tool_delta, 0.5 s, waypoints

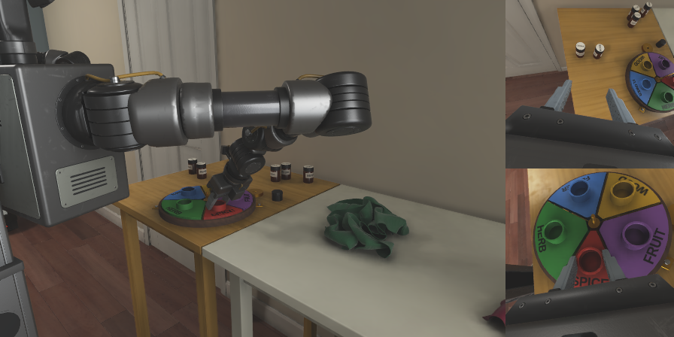R -107 373 944, -43 77 48, 74 0 67, 46. L -412 210 1259, 60 76 25, 39 0 -92, 65. Camera 1237, -1 28 96, 100 2 0

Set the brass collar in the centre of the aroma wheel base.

R500501500500500500519 L500500500
